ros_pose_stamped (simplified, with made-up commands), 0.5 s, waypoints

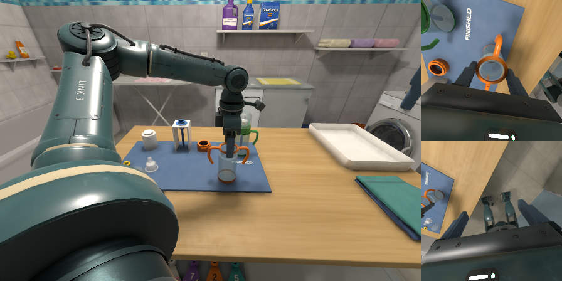R 416 -3 368, 0 0 -100, 0 -100 0, 110. L 427 366 138, 0 0 -100, -68 -73 0, 65. Base. Head 49 31. Camera 89 68 432, 57 64 -51, 75 -66 0
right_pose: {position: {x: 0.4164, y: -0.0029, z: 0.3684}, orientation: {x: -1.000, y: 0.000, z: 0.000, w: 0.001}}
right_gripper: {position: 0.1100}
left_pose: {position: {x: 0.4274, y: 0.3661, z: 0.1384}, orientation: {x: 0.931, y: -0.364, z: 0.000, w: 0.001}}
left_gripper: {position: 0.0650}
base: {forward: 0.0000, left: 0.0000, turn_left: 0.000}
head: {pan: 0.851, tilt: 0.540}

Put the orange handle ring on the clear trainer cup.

right_pose: {position: {x: 0.4165, y: -0.0032, z: 0.3685}, orientation: {x: -1.000, y: 0.000, z: 0.000, w: 0.001}}
left_pose: {position: {x: 0.4273, y: 0.3661, z: 0.1317}, orientation: {x: 0.931, y: -0.364, z: 0.000, w: 0.001}}
left_gripper: {position: 0.0591}
